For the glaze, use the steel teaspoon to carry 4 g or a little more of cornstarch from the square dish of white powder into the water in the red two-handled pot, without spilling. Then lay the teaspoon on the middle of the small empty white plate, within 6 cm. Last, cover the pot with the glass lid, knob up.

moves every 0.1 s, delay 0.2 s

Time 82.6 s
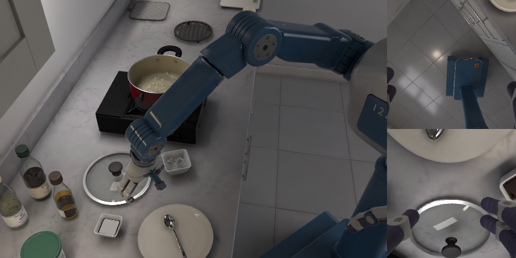C544 R461709415483597517431500428070t500454646i512541647m488541647e537609441 L570623312500600500444500583126t500575645i512426647m488426647e641567361

R477496536502493503500t500504500m500499500
R482497532502494502500t500505500
R488497524502496501500t500503500i500497500m500497500
R494497516502498501500t500507499i500493499m500494499
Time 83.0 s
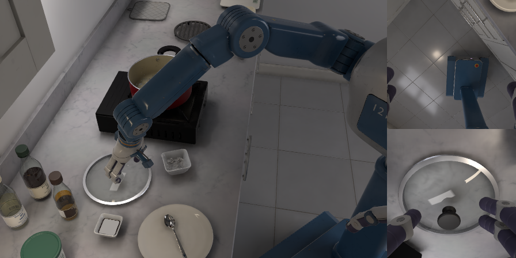C544 R450708429478596517440500420066t500457646i512540647m488540647e532611451 L570623312500600500444500583126t500575645i512426647m488426647e641567361

R500498509t500501500i500501500m500501500
Ri500503500
hold
hold
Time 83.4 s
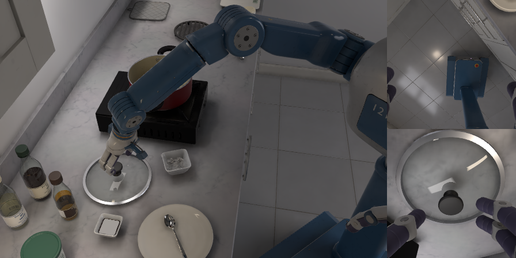C544 R447707432477596517441501419061t500460646i512539647m488539647e531612452 L570623312500600500444500583126t500575645i512426647m488426647e641567361

hold
hold
hold
R506501505t500501500i500499500m500499500
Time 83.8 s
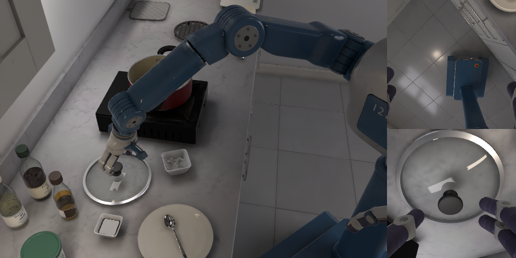C544 R447707432477596517441500419063t500459646i512540646m488540647e532612452 L570623312500600500444500583126t500575645i512426647m488426647e641567361

R505503506
R503507507
R501513509
R501519512500499499500
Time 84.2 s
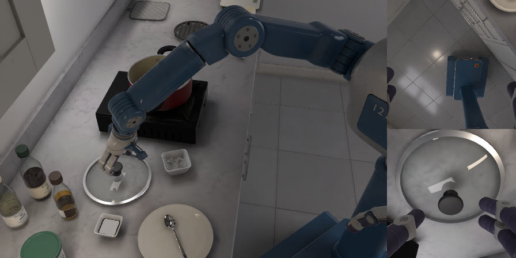C544 R447708432477596517441500419063t500460646i512540647m488540647e531612452 L570623312500600500444500583126t500575645i512426647m488426647e641567361

R501521512
R502521512501500499500
R504519510
R506518508
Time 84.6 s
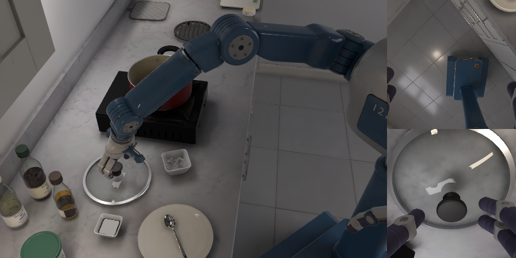C544 R444715435477596517442500418062t500460646i512539647m488539647e529618453 L570623312500600500444500583126t500575645i512426647m488426647e641567361

R508514507
R510511507
hold
hold
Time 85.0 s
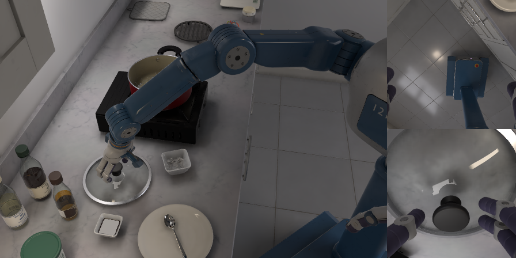C544 R442721436476596517442500418062t500460646i512539647m488539647e528625452 L570623312500600500444500583126t500575645i512426647m488426647e641567361

Rt500505500i500495500m500495500
hold
Rt500505500i500495500m500495500
Rt500505500i500495500m500495500
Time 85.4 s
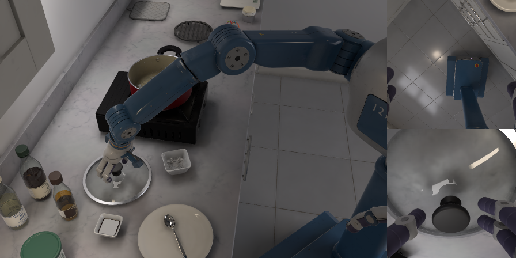C544 R442721436476596517442500418058t500462646i512537647m488537647e528625452 L570623312500600500444500583126t500575645i512426647m488426647e641567361

Rt500505500i500495500m500495500
Rt500506500i500495500m500495500
Rt500506500i500495500m500495500
Rt500506500i500495500m500495500
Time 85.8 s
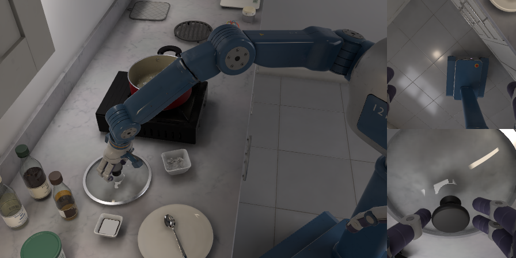C544 R442721436476596517442500418045t500469646i512531647m488531647e528625452 L570623312500600500444500583126t500575645i512426647m488426647e641567361

Rt500506500i500495500m500495500
Rt500501500i500495500m500495500
Ri500495500m500495500
Ri500495500m500498500
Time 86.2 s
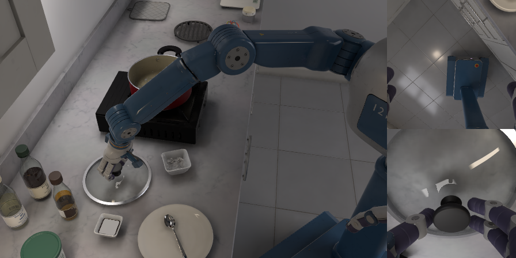C544 R442721436476596517442500418034t500474646i512525647m488526647e528625452 L570623312500600500444500583126t500575645i512426647m488426647e641567361

Ri500495500m500500499
Ri500495500
Ri500495500
Ri500495500
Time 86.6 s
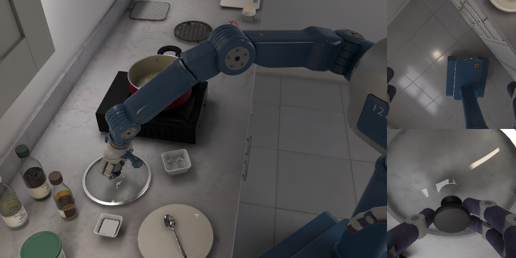C544 R442721436476596517442500418032t500473646i512519647m488525646e528625452 L570623312500600500444500583126t500575645i512426647m488426647e641567361

Rt500502499i500499500
Rt500510497i500494498m500494499
Rt500517494i500489495m500488497
hold
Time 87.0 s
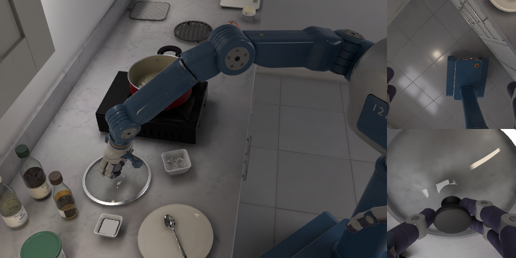C544 R442721436476596517442500418028t500475645i512517647m488525646e528625452 L569623312500600500444500583126t500575645i512426647m488426647e641567361

Ri500489497m500488497
Rt500513496i500490497m500488497
Rt500513496
Rt500514495i500490496m500488496
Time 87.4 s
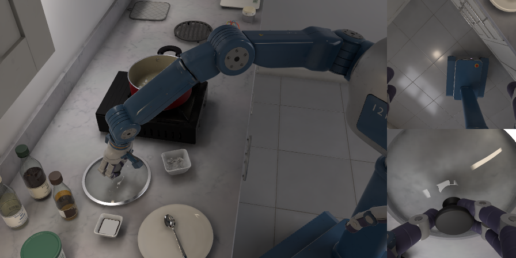C544 R442721436476596517442500418023t500478644i512514646m488523646e528625452 L569623312500600500444500583126t500575645i512426647m488426647e641567361

Rm500487496
Rt500515495i500489496
hold
R512502505t500516494i500489496m500486495
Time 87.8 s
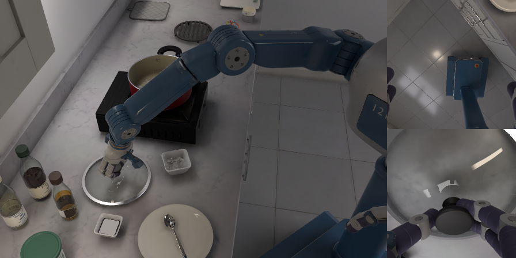C544 R442721436476596517442500418022t500478644i512514645m488522646e528625452 L569623312500600500444500583126t500575645i512426647m488426647e641567361

R512500505i500488496
Rt500517494m500485495
hold
hold
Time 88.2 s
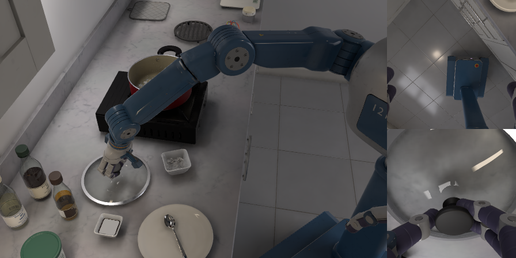C544 R442721436476596517442500418022t500479644i512513645m488522646e528625452 L569623312500600500444500583126t500575645i512426647m488426647e641567361

Rt500517493i500487495m500484495
Rt500518493
R513502506
R513499506
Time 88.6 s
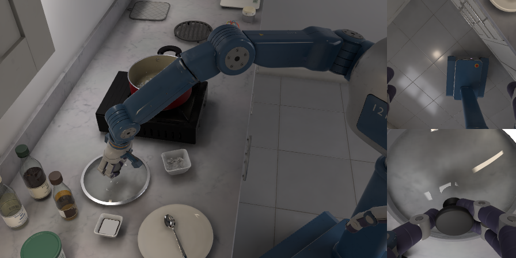C544 R442721436476596517442500418021t500479644i512513645m488522646e528625452 L569623312500600500444500583126t500575645i512426647m488426647e641567361

R512495506
R512491505
R513483504501501498500
R514475503501502497500
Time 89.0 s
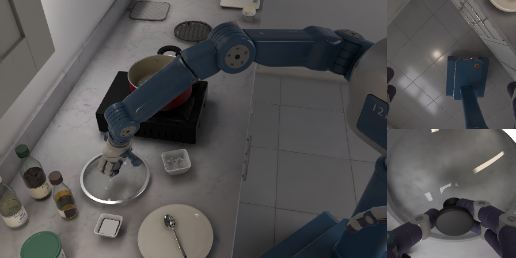C544 R442719436476596517442500418021t500479644i512513645m488522646e528624452 L569623312500600500444500583126t500575645i512426647m488426647e641567361

R516469501500504497500
R520465499500505496500
R523461497501506495500
R524459496501506495500
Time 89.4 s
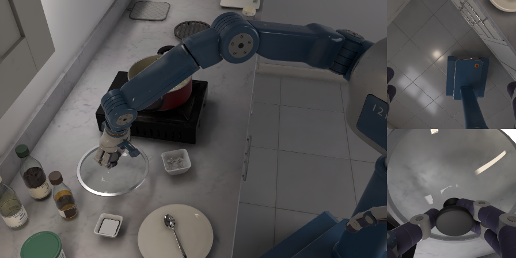C544 R443704434478596516439500421021t500480644i512513645m488522646e530614454 L569623312500600500444500583126t500575645i512426647m488426647e641567361

R525459496500507495500
R526461497500507494500
R525462501500509494500
R525468509500511494500
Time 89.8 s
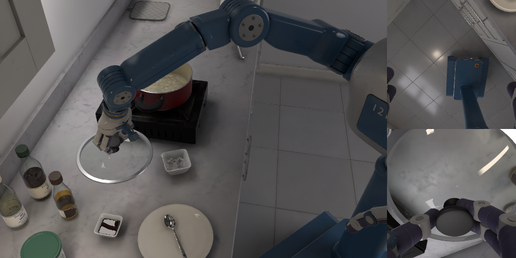C544 R448684430483597517431501427020t500480644i512513645m488521646e535604453 L569623312500600500444500583126t500575645i512426647m488426647e641567361

R524471519500514495500
R523476531500518496500
R522479540500521498500
R522481546499523498500
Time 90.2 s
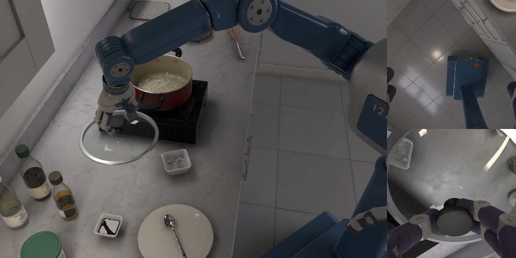C544 R453669435489598517419501442020t500480644i512513645m488521646e538597458 L569623312500600500444500583126t500575645i512426647m488426647e641567361

R521484548499523498500
R521486548499523498500
R519488549499524499500
R517491548499523499500
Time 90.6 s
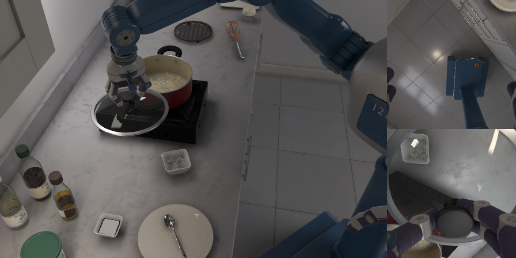C544 R460662453497599517404502471020t500480644i512513645m488521646e542590474 L569623312500600500444500583126t500575645i512426647m488426647e641567361

R516496549499523499500
R516501550499524499500
R516505551498524498500
R516507551498524499500
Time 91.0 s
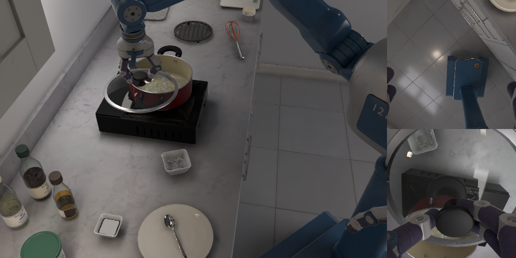C544 R465661472503599514400503503020t500480644i512513645m488521645e544590491 L569623312500600500444500583126t500575645i512426647m488426647e641567361

R516507551498524499500
R516506551498523499500
R517506550498523499500
R516505544499520500500
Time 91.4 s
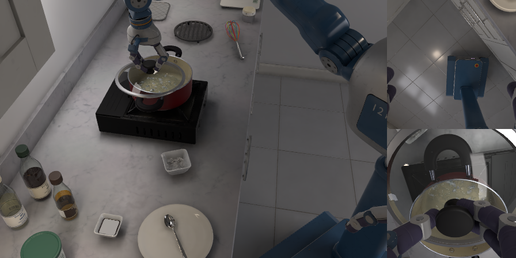C544 R470665491508599507407505535020t500480644i512513645m488520645e548598510 L569623312500600500444500583126t500575645i512426647m488426647e641567361

R515504537499516500500
R513502528499512499500
R511500519500508499500
R509498511
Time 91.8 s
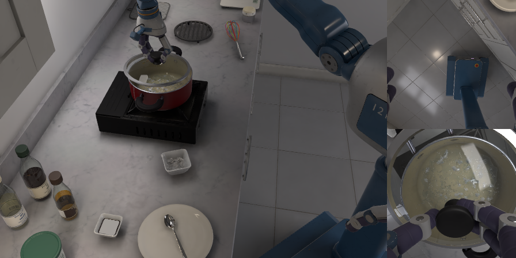C544 R473668505510599502417507556019t500480644i512513645m488520645e551607522 L569623312500600500444500583126t500575645i512426647m488426647e641567361

hold
hold
R508497504500501500500
hold
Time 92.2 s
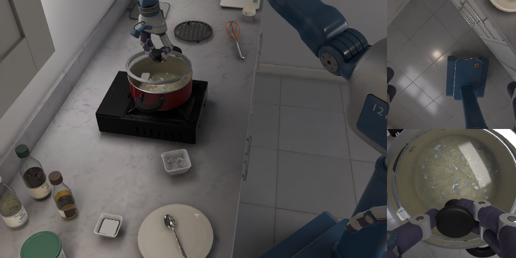C544 R473668506510599503419507558019t500480644i512513645m488520645e551608523 L569623312500600500444500583126t500575645i512426647m488426647e641567361

hold
hold
R509498503
R509499503
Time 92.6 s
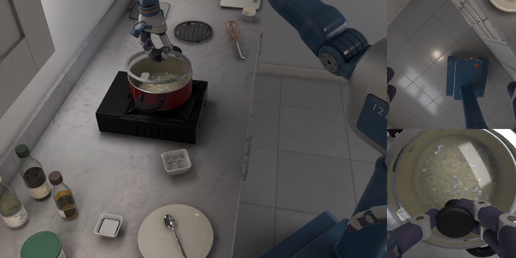C544 R473668507510599502419507559019t500480644i512513645m488520645e551608523 L569623312500600500444500583126t500575645i512426647m488426647e641567361

R510500503m500485494
R510499504
hold
hold
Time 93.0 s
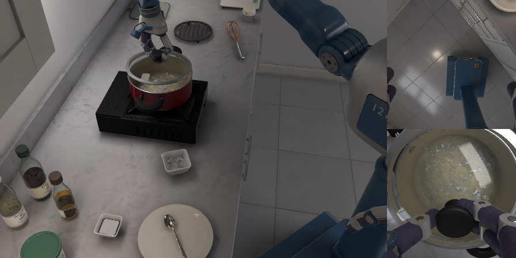C544 R474669506510599502419507559019t500480644i512513645m488519645e552609524 L569623312500600500444500583126t500575645i512426647m488426647e641567361

Rt500516494i500486495
hold
hold
hold
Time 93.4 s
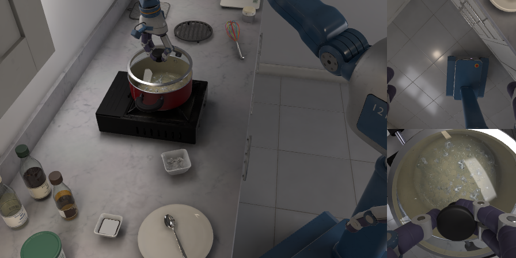C544 R474669506510599502419507559016t500482644i512512645m488517644e552609524 L569623312500600500444500583126t500575645i512426647m488426647e641567361

hold
hold
R508499503
R509501502
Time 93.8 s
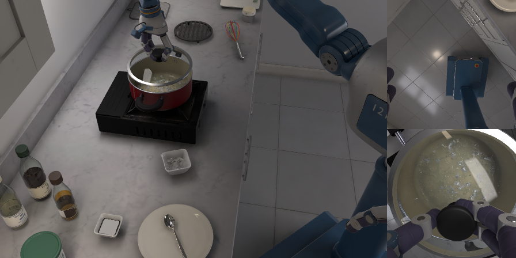C544 R474669506510599502419507559016t500481644i512512645m488517644e552609524 L569623312500600500444500583126t500575645i512426647m488426647e641567361

R509504501
R509506500
R508506501
R509505503
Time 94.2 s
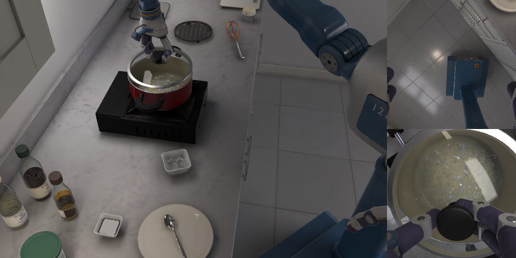C544 R474672505510599502419507559016t500481644i512512645m488517644e551610524 L569623312500600500444500583126t500575645i512426647m488426647e641567361

R509505504
R509505504
R509504505
R509502505
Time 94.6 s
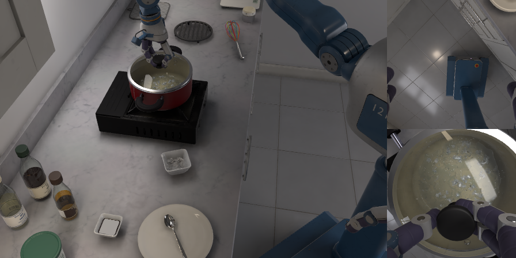C544 R474675505510599502419507559016t500481644i512512645m488517644e551611525 L569623312500600500444500583126t500575645i512426647m488426647e641567361

R510501505
R510501505
Ri500489497m500488496
R509499505
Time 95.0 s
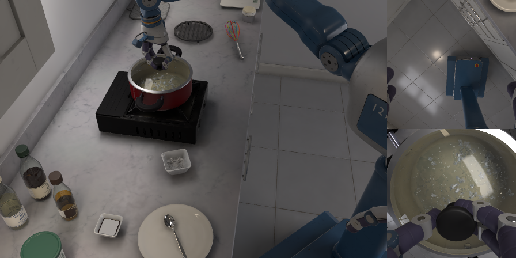C544 R474676505510600502419507559015t500482644i512511644m488517644e551612526 L570623312500600500444500583126t500575645i512426647m488426647e641567361

hold
hold
hold
hold
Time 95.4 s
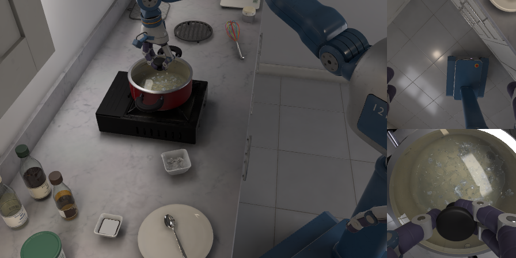C544 R474676505509600502419507559015t500482644i512511644m488517644e551613526 L570623312500600500444500583126t500575645i512426647m488426647e641567361

hold
R508497504500500500500
hold
hold
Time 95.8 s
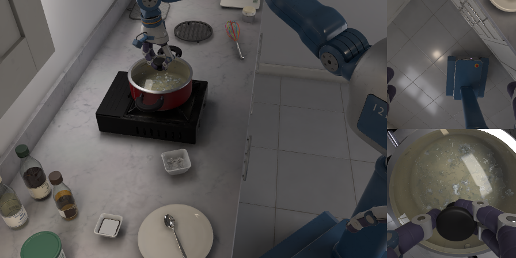C544 R474676505509600501419506558015t500482644i512511644m488517644e551613526 L570623312500600500444500583126t500575645i512426647m488426647e641567361

hold
R509497504
hold
hold
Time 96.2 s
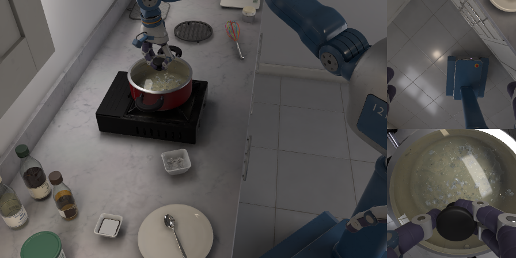C544 R474676505509600501419506558015t500482644i512511645m488517644e551613526 L570623312500600500444500583126t500575645i512426647m488426647e641567361

hold
R509499504t500514494i500491497m500489496
Rt500506498i500496499m500495499
Rt500499500i500501500m500501500
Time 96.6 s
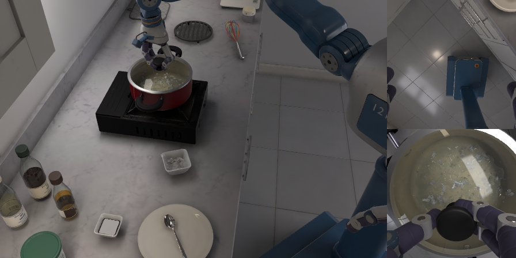C544 R474676505509600501419506558015t500482644i512511645m488517644e551613526 L569623312500600500444500583126t500575645i512426647m488426647e641567361

Rt500497500i500503500m500503500
R509498504500500500500t500496500i500505501m500504500
Rt500485501i500519502m500515501
Rt500483501i500524501m500522501
